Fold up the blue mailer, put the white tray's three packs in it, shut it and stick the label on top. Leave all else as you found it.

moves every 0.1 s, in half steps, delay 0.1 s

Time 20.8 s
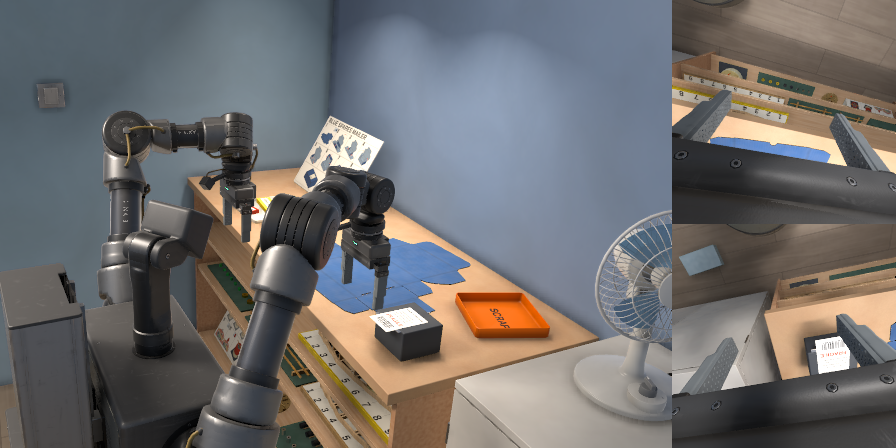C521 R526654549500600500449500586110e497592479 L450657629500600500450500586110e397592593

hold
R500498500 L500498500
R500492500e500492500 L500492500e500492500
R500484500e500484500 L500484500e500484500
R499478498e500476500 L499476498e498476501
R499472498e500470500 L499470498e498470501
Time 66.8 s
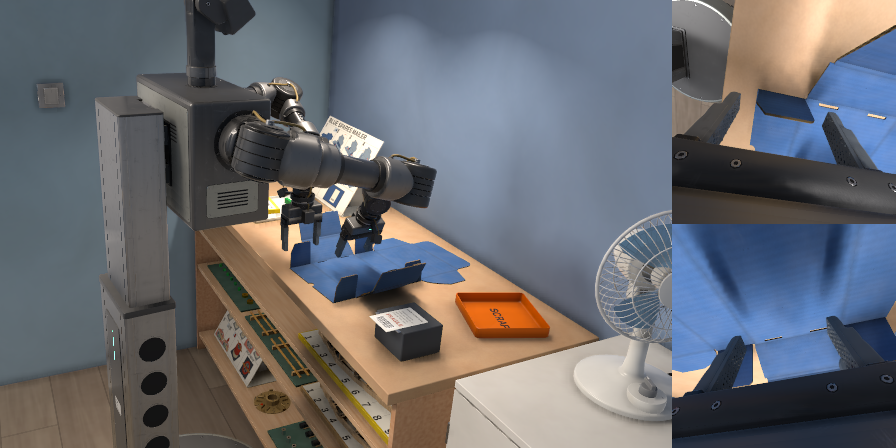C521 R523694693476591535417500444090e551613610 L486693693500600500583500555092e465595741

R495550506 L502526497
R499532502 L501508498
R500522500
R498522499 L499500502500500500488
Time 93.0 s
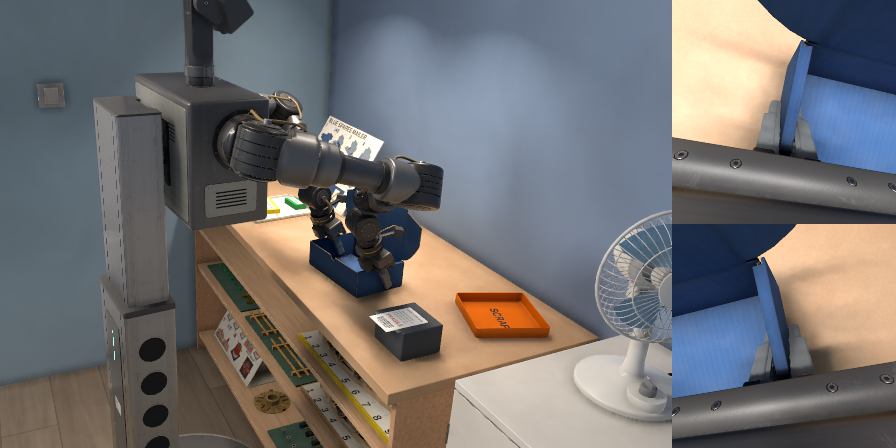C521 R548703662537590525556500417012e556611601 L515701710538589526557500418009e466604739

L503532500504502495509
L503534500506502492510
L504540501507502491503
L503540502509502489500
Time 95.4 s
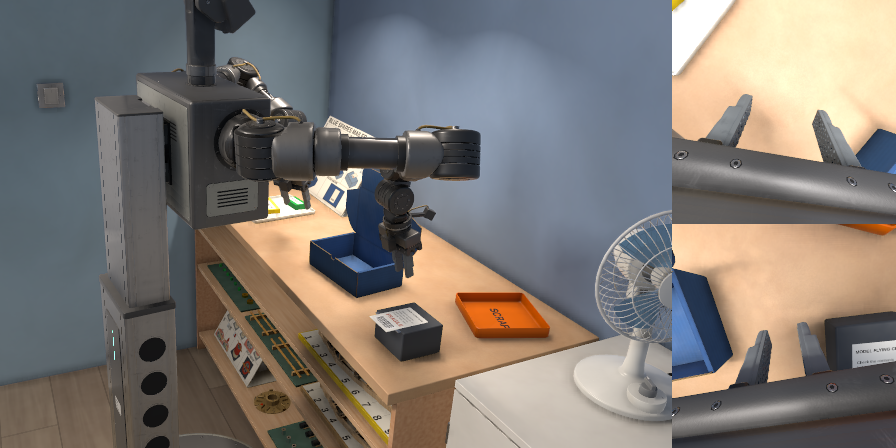C521 R555676627522597515556500417030e567583568 L479679749519593532589497454068e430584763

L456498588496462502500
L456498587496464502500
L456500588496464502500
L456502588496462502500e462498506
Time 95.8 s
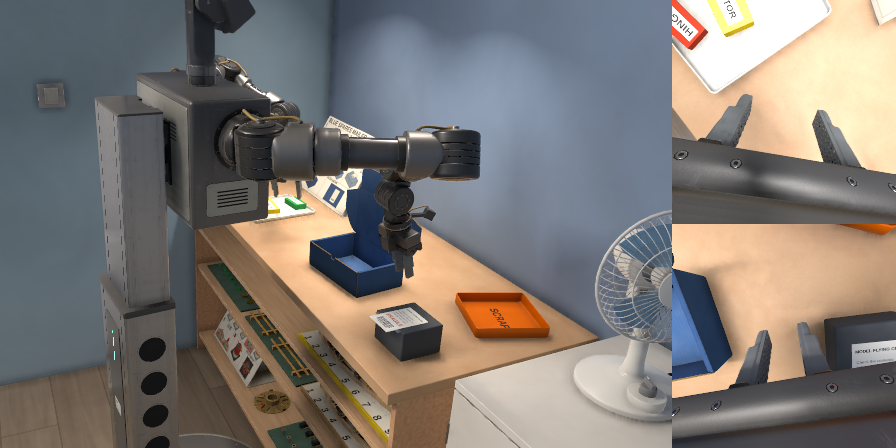C521 R556676627522597515556500417030e567583569 L469679768509594532598497481068e416584767

L457500589496462502500e468494502
L459498587496464502500e475500503
L457500586496464502500e479502501
L456506588496464502500e492504501
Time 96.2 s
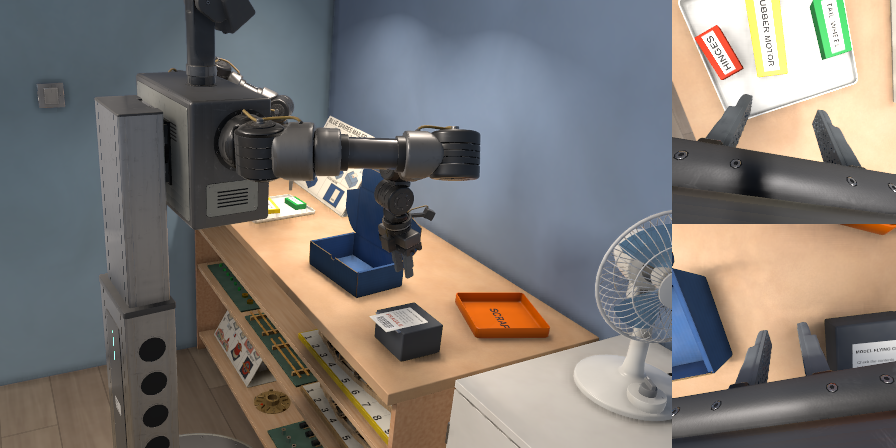C521 R556676627522597515556500417030e567583569 L460679788499596529600498509068e408584768

L457514586496464502500
L459528583497466500500
L464538574497472500500
L478528544499484502500
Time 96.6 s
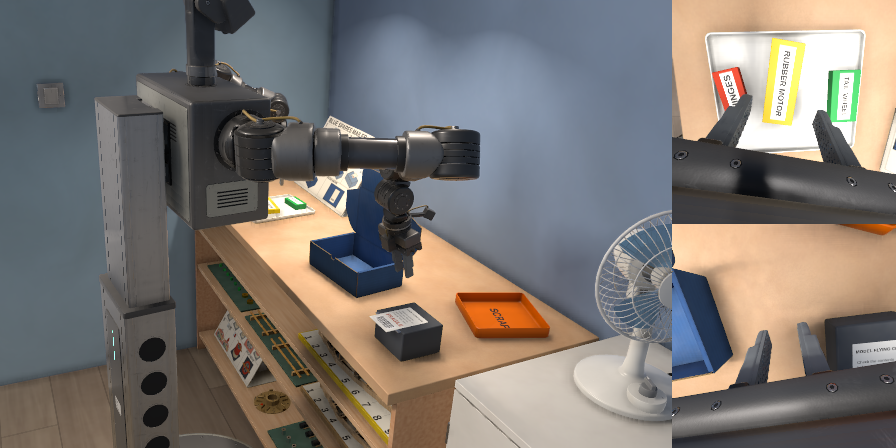C521 R556676627522597515556500417030e567583569 L451683806491597525594500535068e408586768

L493510515
L500500500
hold
hold
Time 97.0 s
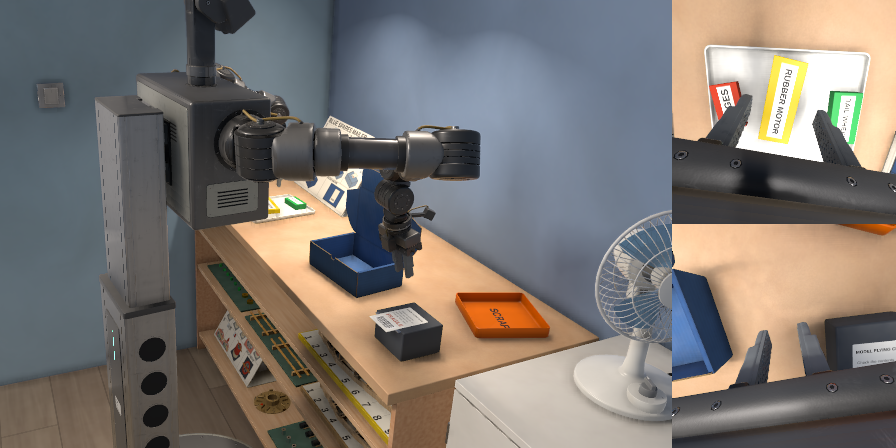C521 R556676627522597515556500417030e567583569 L449686810490597524592500539068e410589767

hold
R500500500
R500500497
hold
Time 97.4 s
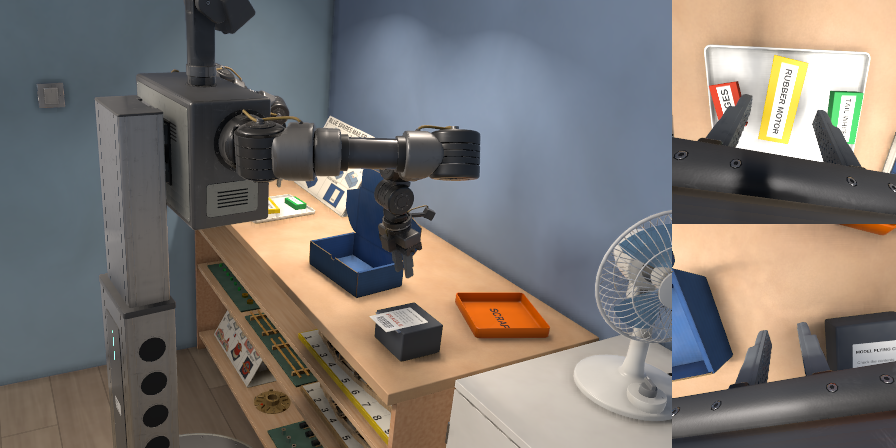C521 R556676627522597515556500417030e567583569 L449686810490597524592500539068e410589767

hold
hold
hold
L502530497
L503558492
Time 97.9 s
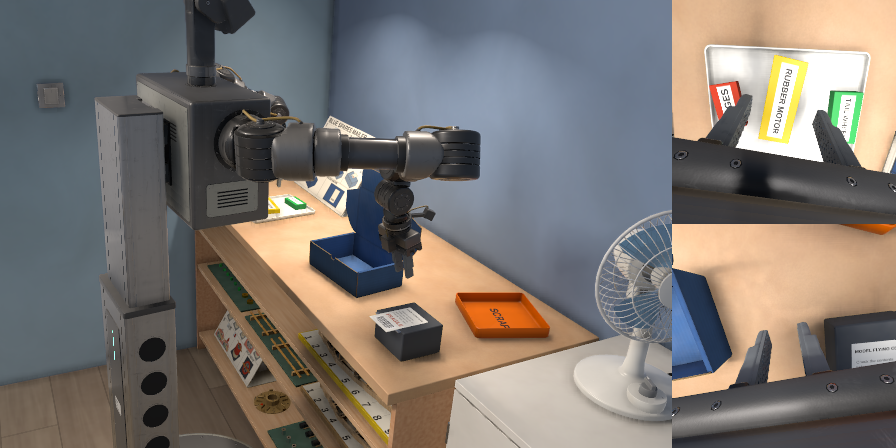C521 R556676627522597515556500417030e567583568 L449686810490597524592500539068e410589767

L503570493
L504566498
L501550498
L498530499
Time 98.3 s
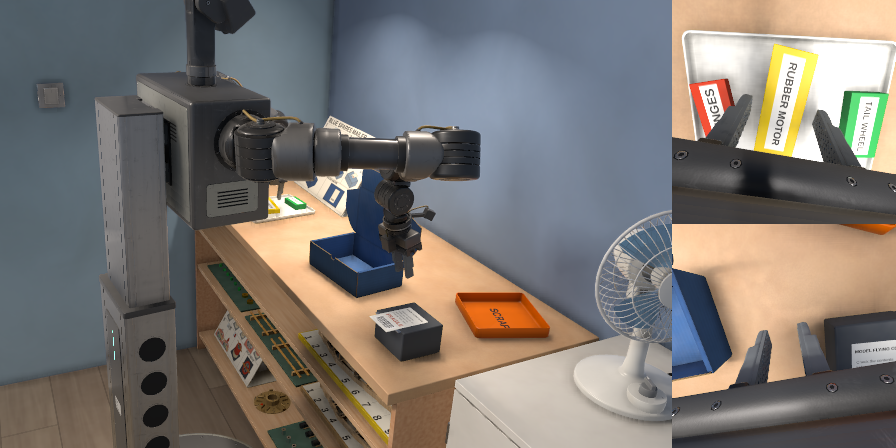C521 R556676627522597515556500417030e567583568 L450700809489597524592501539068e414598766

L498514499
L500508500
hold
hold
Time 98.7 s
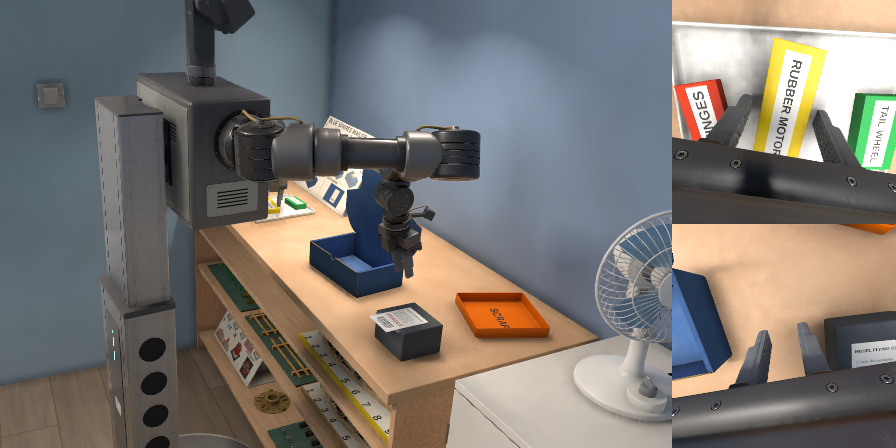C521 R555676627522597515556500417030e567583568 L450704809490597524592500539068e416601766

L500500500500500500478
hold
hold
hold
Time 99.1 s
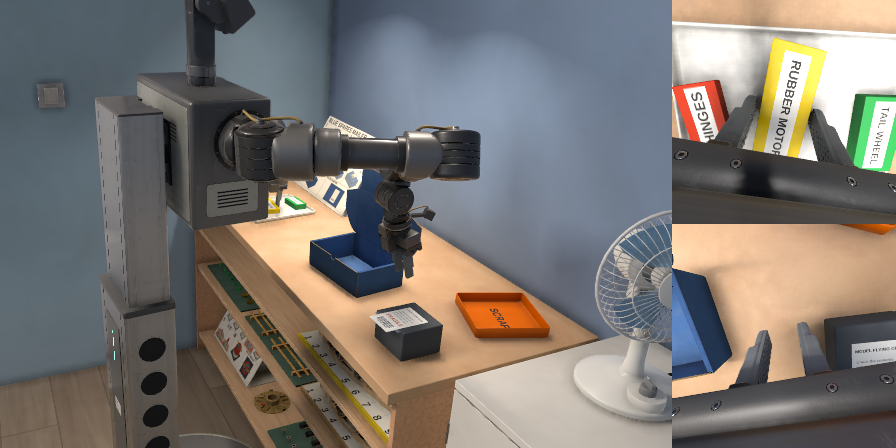C521 R556676627522597515556500417030e567583568 L450704809490597524592500539050e416601766

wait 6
L500498500
hold
hold
hold
L501452496500502500500e482464506
L506412487500506500500e468438511
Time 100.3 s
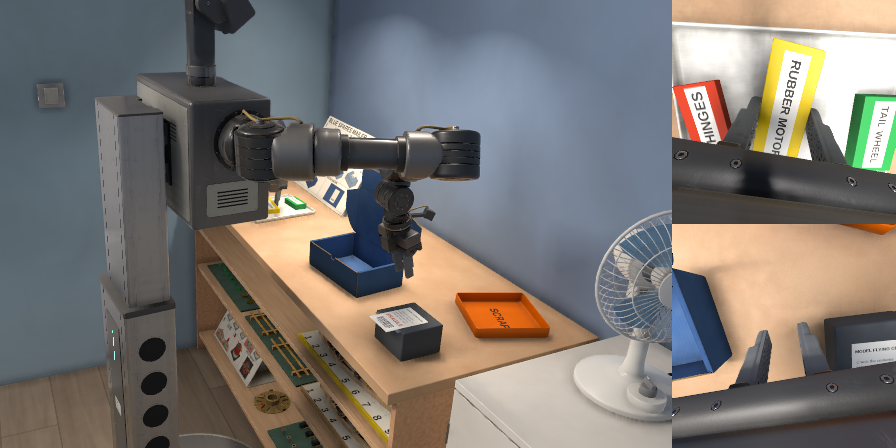C521 R556676627522597515556500417030e567583568 L450704809489597524592500539049e416601766

L519416457500518500500e470440509
L536446423500528500500
L545470408500532500500
L549484403498534499500
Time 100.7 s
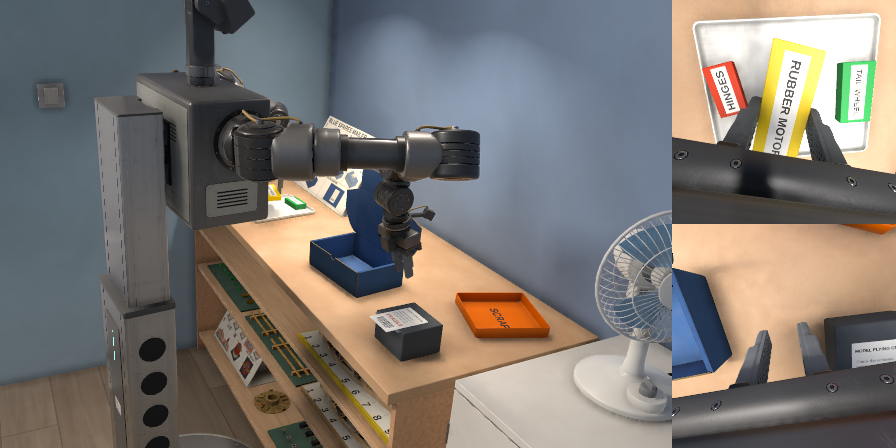C521 R555676626522597515556500417030e567584568 L454689800493596525596500527049e410589767

L549490401498534499500
L547490399499534502500e534490496
Re498498499 L548488398499532502500e546488493
L548488398500532500500e552490493
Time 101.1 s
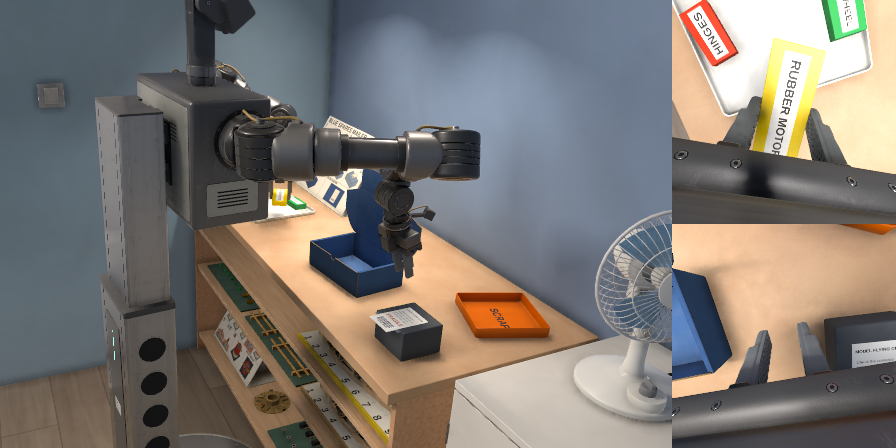C521 R555676627522597515556500417030e567583568 L466685776500597526600500498049e416586767

L547490399500534500500
L549488401498534499500
L549488401497534500500
L547490399499534502500
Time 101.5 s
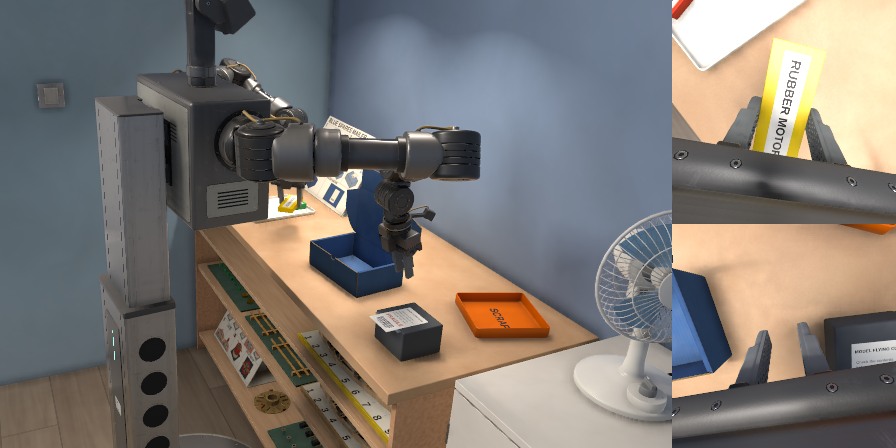C521 R556676627522597515556500417030e567583568 L476683754507597525596500473049e429586764

L550490399500534500500e583492469
L550490399500534500500
L554490400500534500500
L558492405500532500500
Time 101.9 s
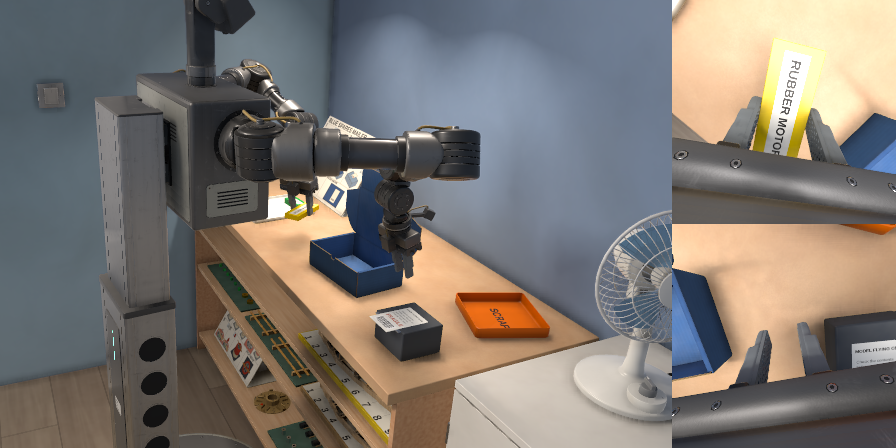C521 R556676627522597515556500417030e567583568 L486681734512596523588500452049e442584758

L564494407498532499500
L567498410497534500500e576500446
L570498410500534500500e576496437
L573498412500534500500
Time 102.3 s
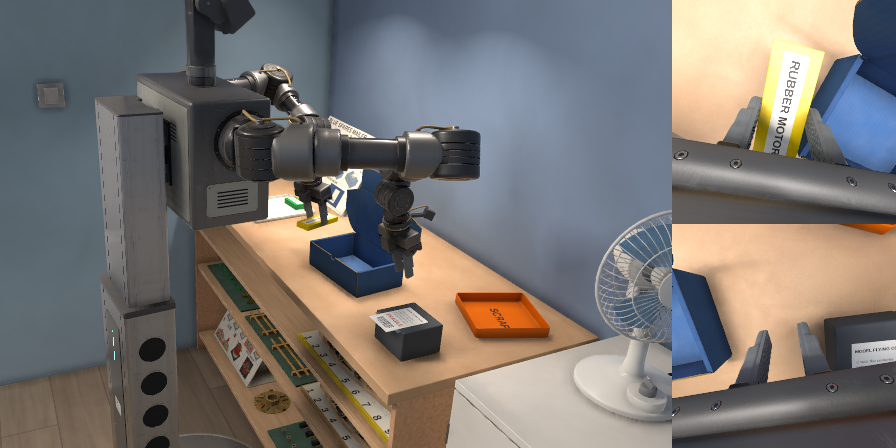C521 R556676627522597515556500417030e567583568 L501680712518597518571500429049e464585743

L573498412498528499500
L570500415498518499500
L570500415500510500500
L570500415e564500410
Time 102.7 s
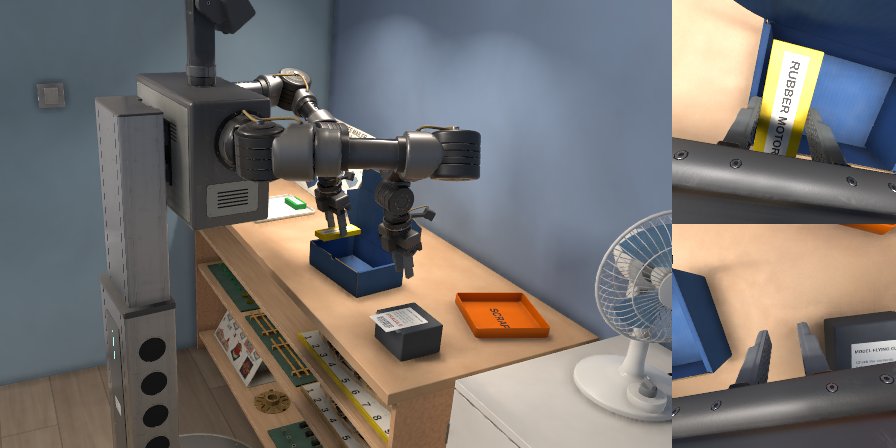C521 R556677627522597515556500417030e567583568 L515680695521597515558500418049e475586732

L571498414e559484401
L568504418e550488402
L555532434e534522422
Re500494503 L540564453e522560441
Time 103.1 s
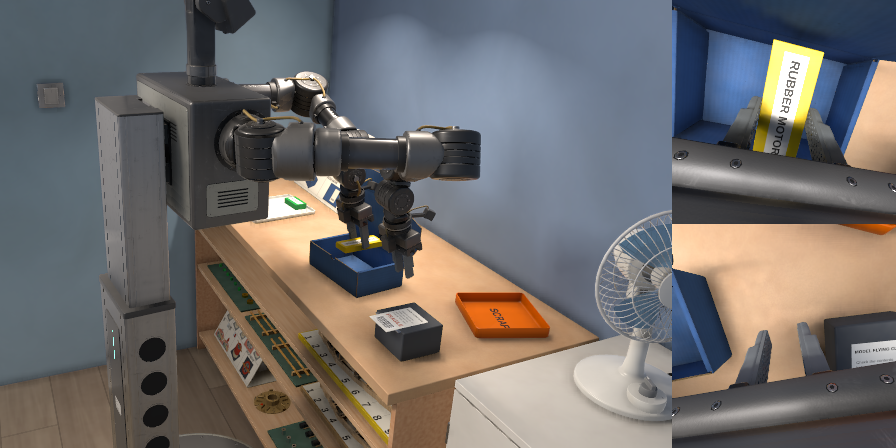C521 R556677626522597515556500417030e567583568 L530680676521597515557500418049e487585711

L519588479
L505598497
L498576503
L496544502
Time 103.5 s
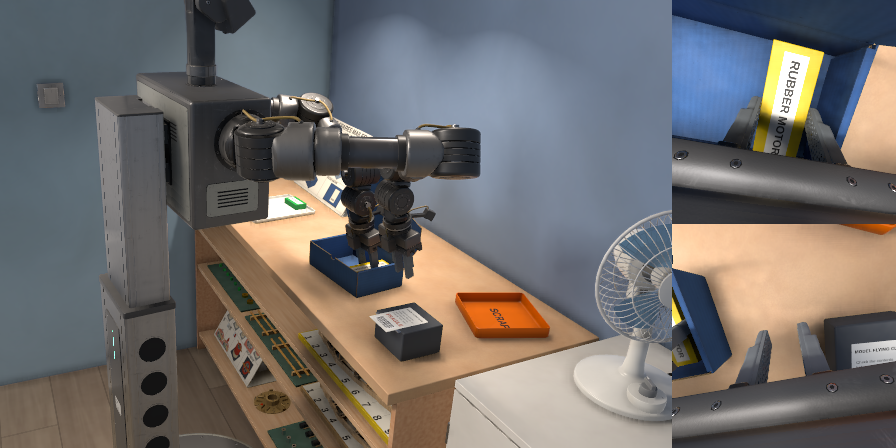C521 R556677627522597515556500417030e567583569 L536697670521597515557500418049e490599701

L497522500
L499512502500500500509
L499508502500500500500
hold
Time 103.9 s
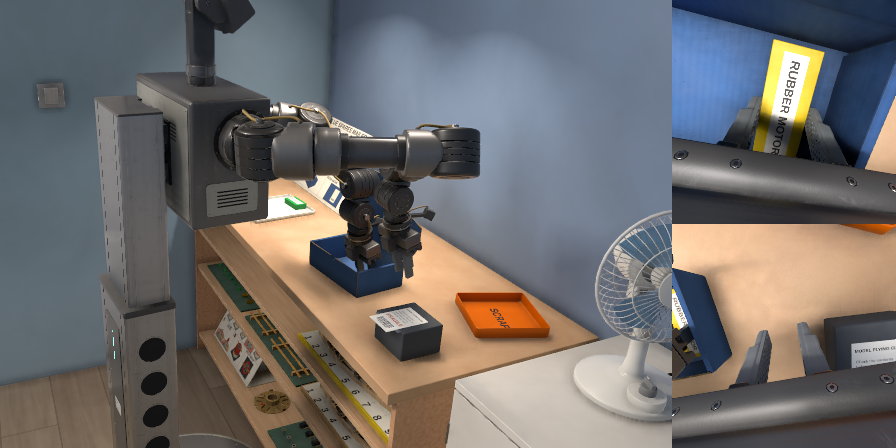C521 R555676626522597515556500417030e567583569 L536703670521597515557500418053e489603700

hold
hold
hold
hold
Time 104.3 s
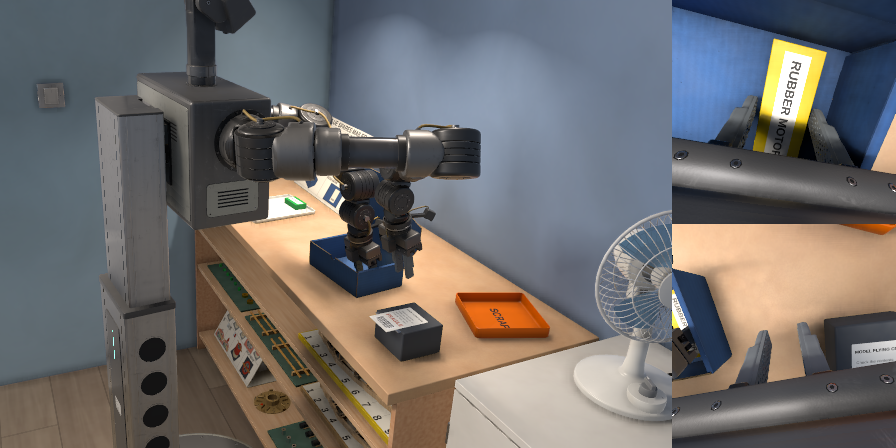C521 R556677627522597515556500417030e567583569 L536704670521597515557500418058e489604700

hold
L497454498
L494408498
L490390500
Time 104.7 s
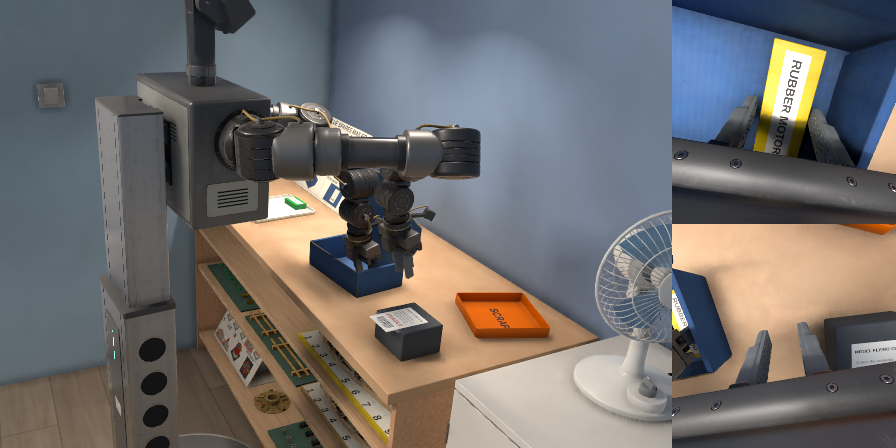C521 R556677627522597515556500417030e567583569 L535701670521597515557500418058e490602701

L483396509
L464430538
L445466569e467464576
L433488584e457480589
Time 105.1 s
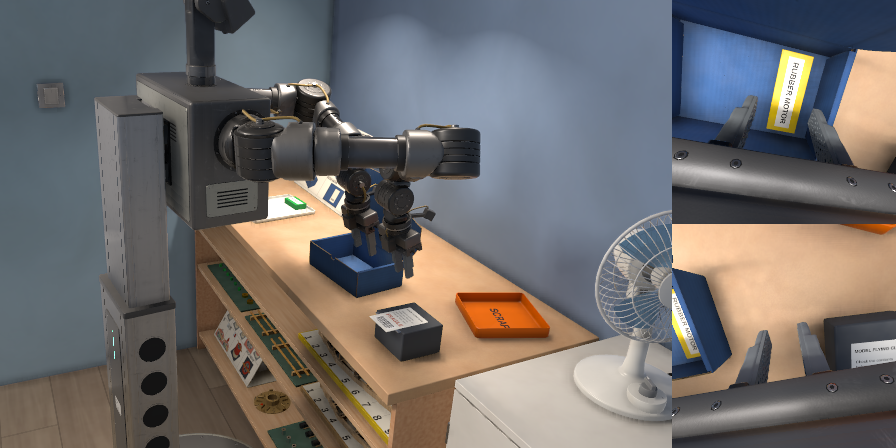C521 R556676626522597515556500417030e567583569 L531680673522597515556500417058e488587709

L430496588500500500540e448488591
L430500588500500500540e442490589
L431500586499500502540
L431498586499500502534
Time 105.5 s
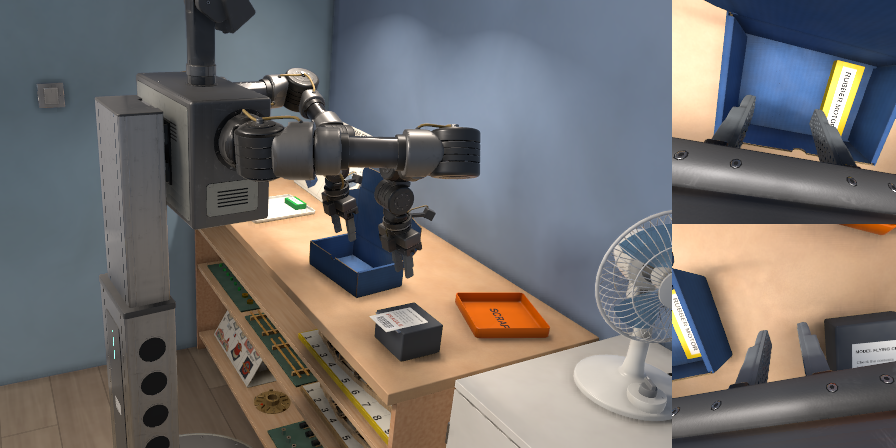C521 R556677627522597515556500417030e567583569 L516679691522596515556500417069e477584729

L431500586
L431502586
L434500586
L438500591e406496566
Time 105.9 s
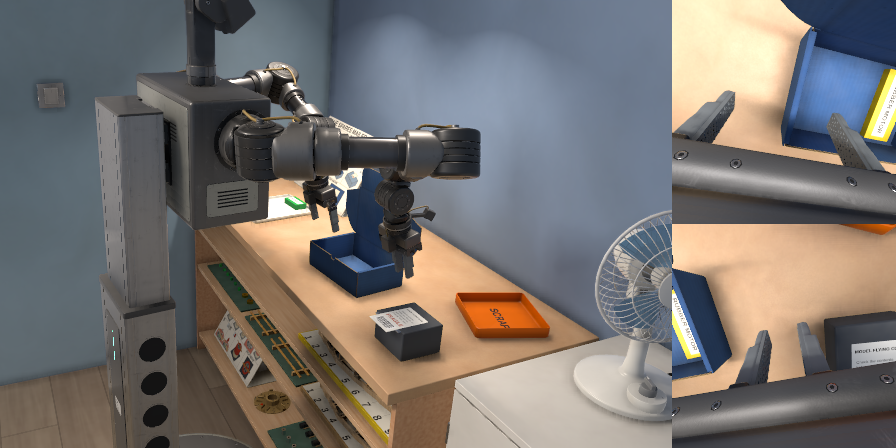C521 R556677627522597515556500417030e567583569 L500679712522597514556499417103e455583750

L445500594e403490558
L458500597
L466500603
L474500607
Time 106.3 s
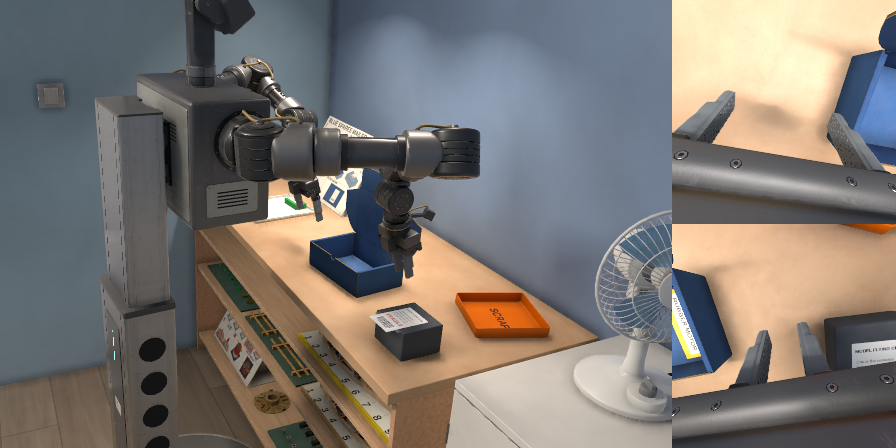C521 R555677627522597515556500417030e567583569 L490679730521597514556500417103e439582760

L479500606
L480500605
L479500606500502500500e440498514
L481498607e450492508
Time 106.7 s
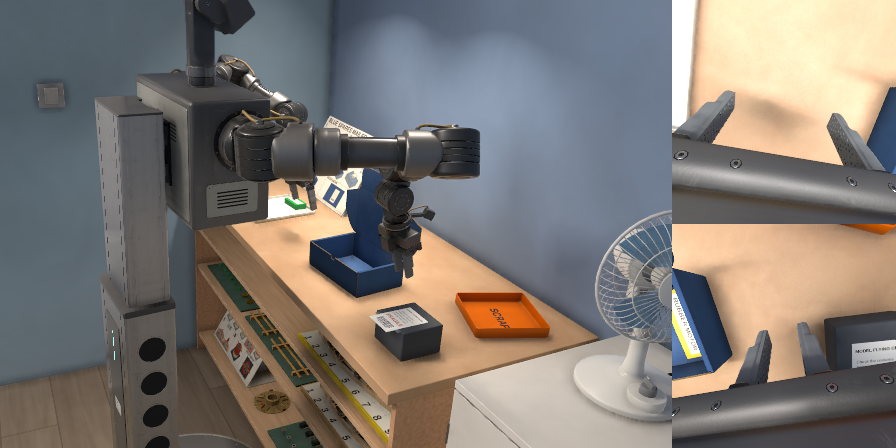C521 R555676627522597515556500417030e567583569 L485679754521597514556500417103e421583766

L481500607
L481500607
L482496609
L479500606
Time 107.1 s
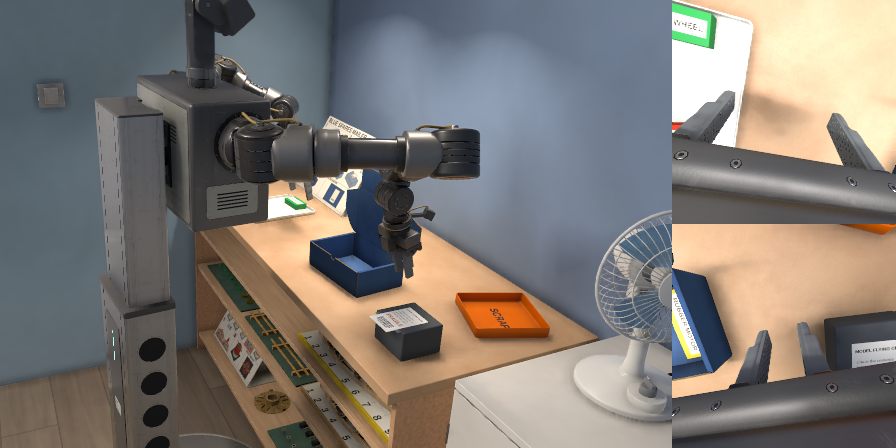C521 R556676627522597515556500417030e567583569 L480679780521597513556499417103e411583767

L479502606503500500500
L481504607
L482510606
L483528602
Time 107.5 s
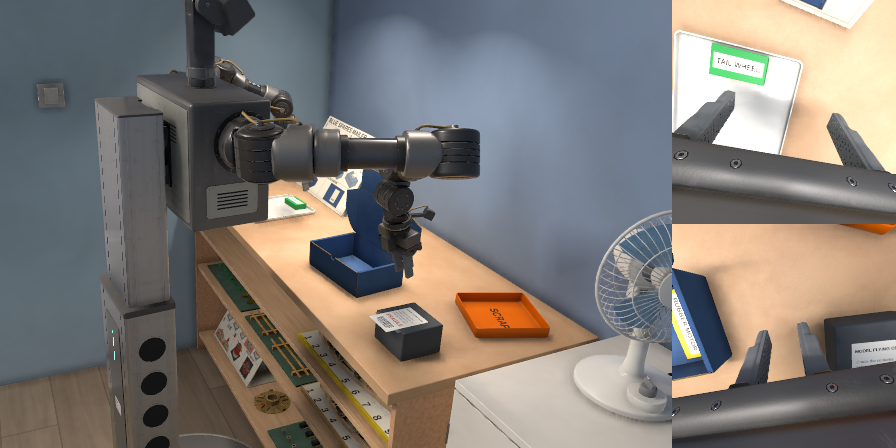C521 R555676627522597515556500417030e567583569 L476679801522597514555500417103e411585767

L486540588
L492530552
L496510517
L500500500
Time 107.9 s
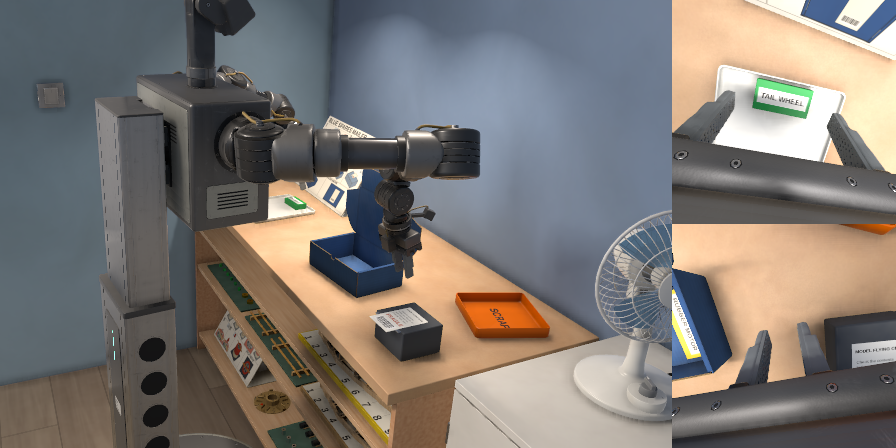C521 R556677627522597515556500417030e567583569 L473686819521597514555500417103e420592766

hold
L501504498
L502530497
L502556494
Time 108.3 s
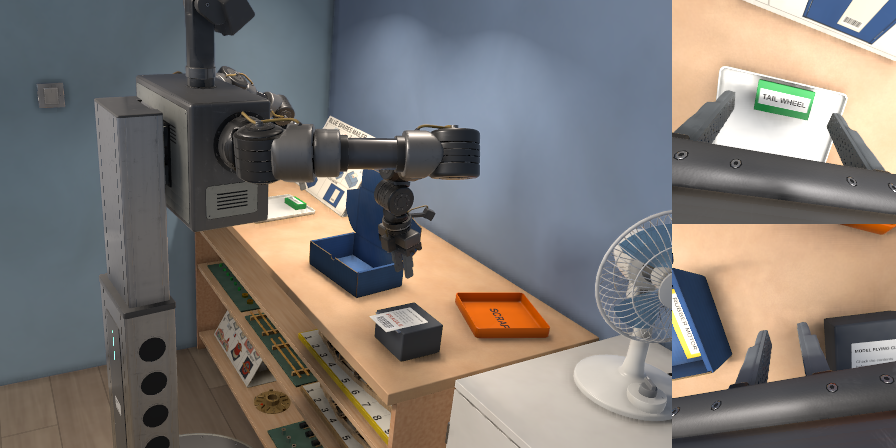C521 R555676626522597515556500417030e567583569 L473686819522597514555500417103e421592766

L501570496
L501566496
L500548497
L500530500
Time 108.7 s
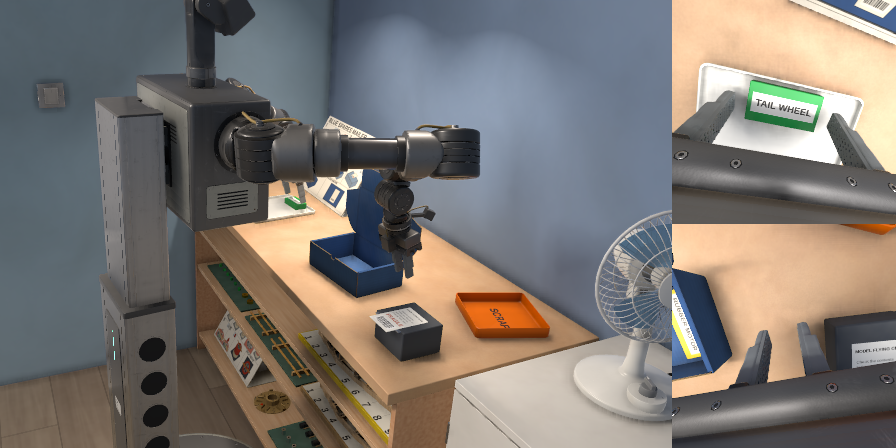C521 R556677627522597515556500417030e567583569 L473699818521597514556500417103e424602764

L500516500
L500508500
hold
L500500500
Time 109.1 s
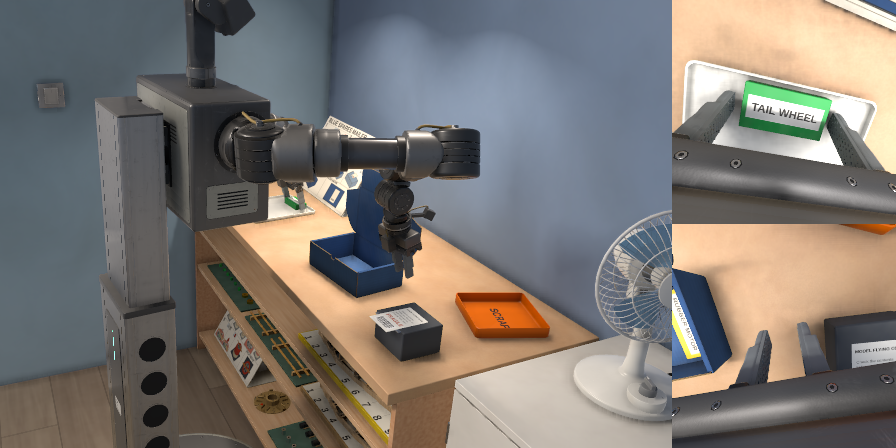C521 R556676627522597515556500417030e567583569 L474704818522597514556500417103e426606762

L500500500500500500479
hold
hold
hold
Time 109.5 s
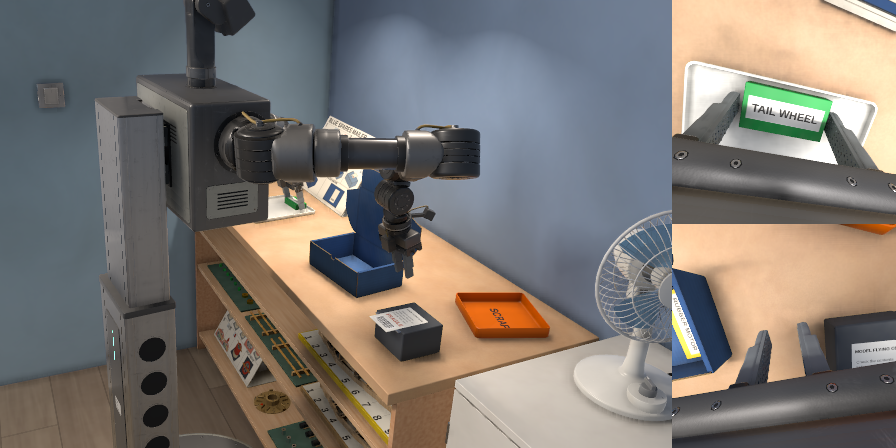C521 R556676627522597515556500417030e567583569 L474704818522597514556500417086e426606762

hold
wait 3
L500454497500496500500
L502414488500490500500e463422521
L507416459500478500500e455422521
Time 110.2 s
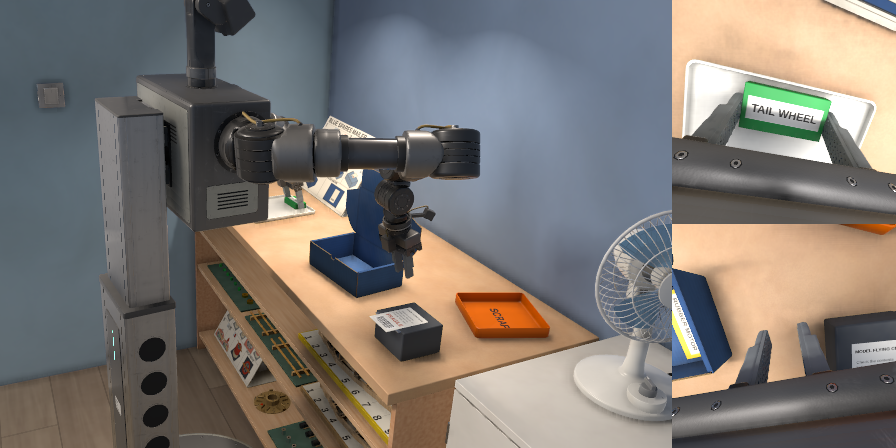C521 R556677627522597515556500417030e567583569 L474701818521597515556500417084e425603763

L510448426500468500500
L516470410500464500500
L519484405500462500500
L519490403499462502500
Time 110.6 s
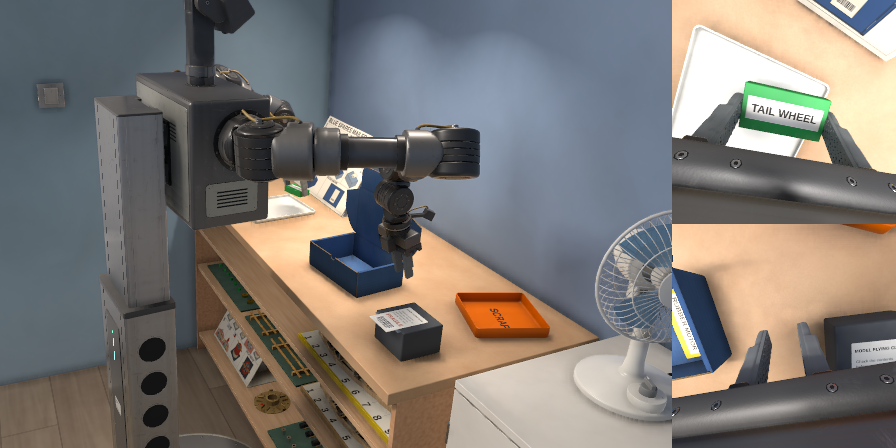C521 R555677626522597515556500417030e567583569 L476688804518596519573500431084e415591767

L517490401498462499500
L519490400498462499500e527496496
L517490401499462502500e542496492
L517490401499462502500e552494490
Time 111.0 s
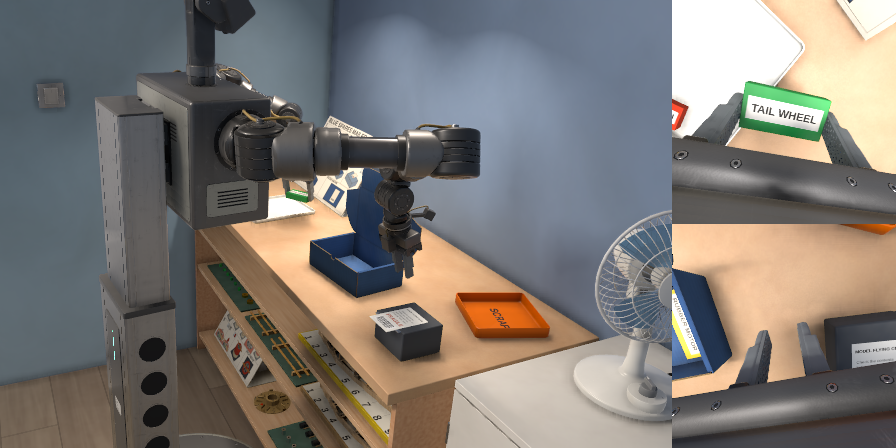C521 R555676627522597515556500417030e567583569 L480685781512596524591500458084e420590766

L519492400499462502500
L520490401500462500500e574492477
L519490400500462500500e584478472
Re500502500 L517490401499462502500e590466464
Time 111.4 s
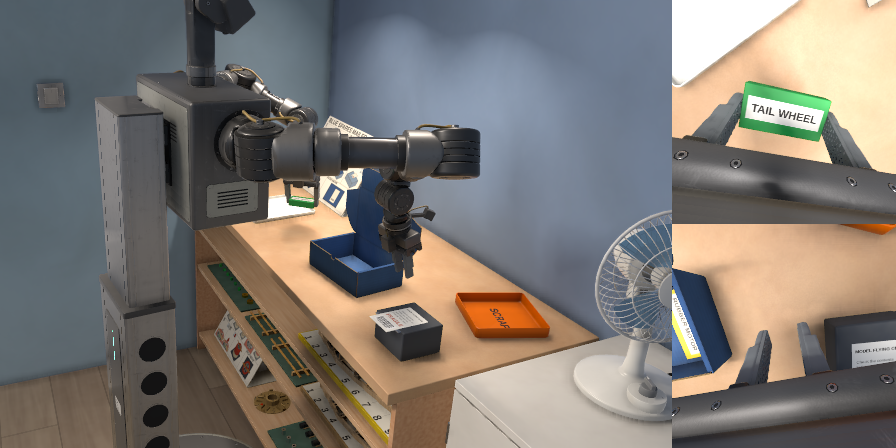C521 R556676627522597515556500417030e567583569 L484683759505596526599499485084e435587761

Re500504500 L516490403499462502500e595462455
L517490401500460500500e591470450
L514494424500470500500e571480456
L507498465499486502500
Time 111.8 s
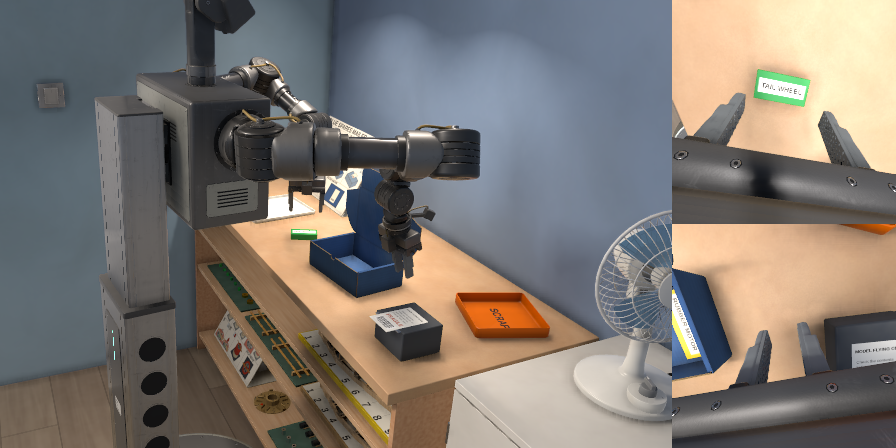C521 R556677627522597515556500417030e567583569 L487681740498596526600500510082e450582754

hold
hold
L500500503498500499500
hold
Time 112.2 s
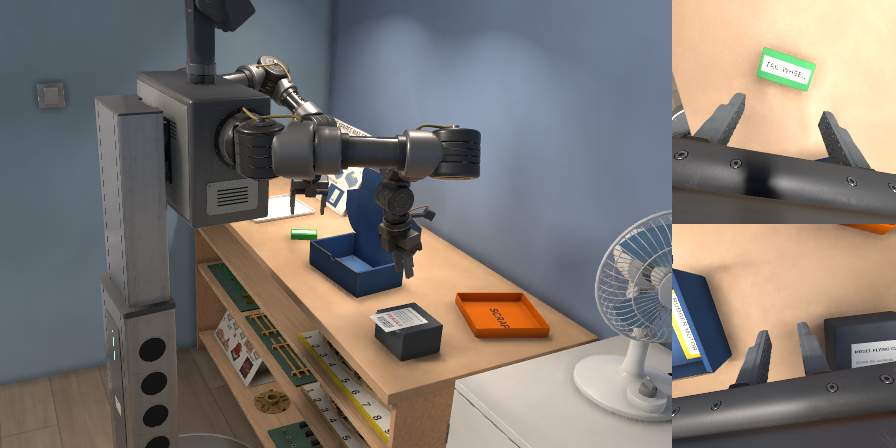C521 R556677627522597515556500417030e567583569 L488681736495597526599500516082e454580751

hold
L494520523500504500521
L488544547500510500500
L486558553500512500500
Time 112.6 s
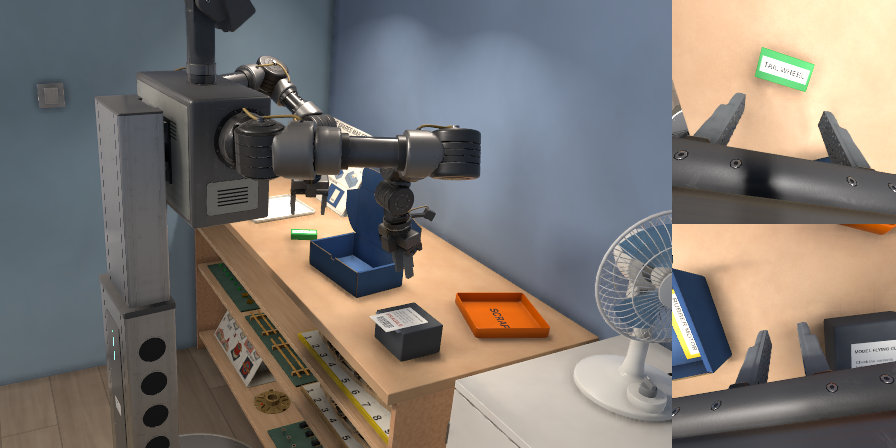C521 R556677626522597515556500417030e567583569 L488682738496597526599500515086e453581752

L489564542500510500500
L495568522
L499568507
L500552500
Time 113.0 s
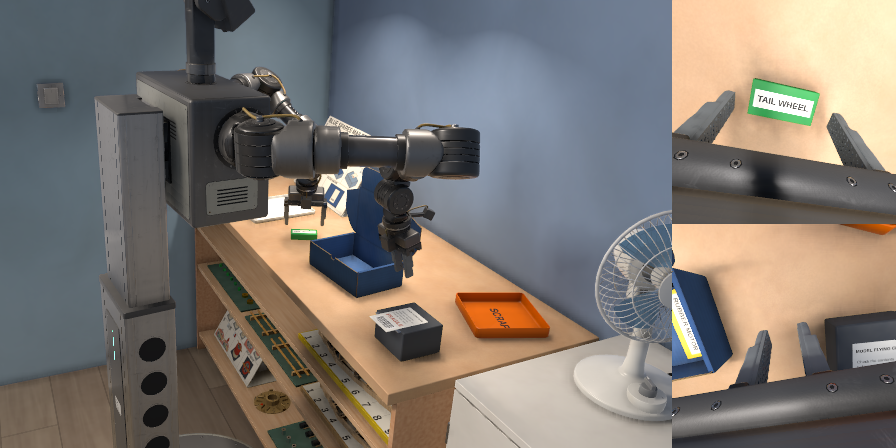C521 R555676627522597515556500417030e567583569 L486696747497597525600500508103e449591754

L500532500
L500518500
Le505500497
L500502497
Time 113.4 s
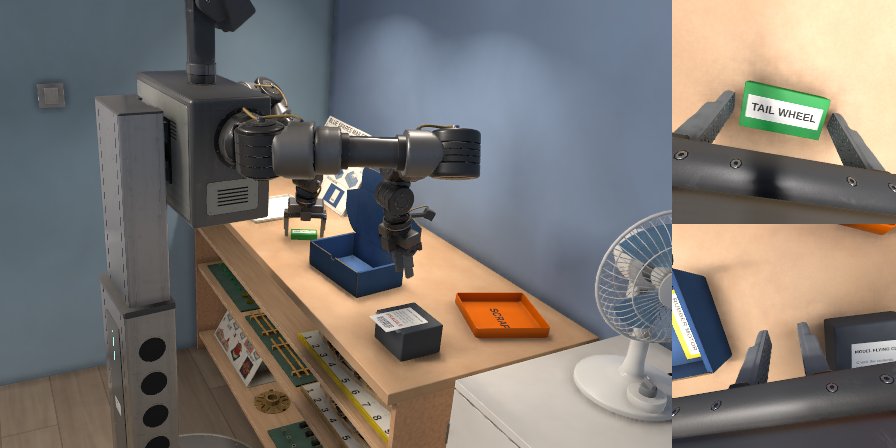C521 R556676627522597515556500417030e567583569 L486705747498597526600500508103e449597753

L501500498
hold
L499500502500500500478
hold
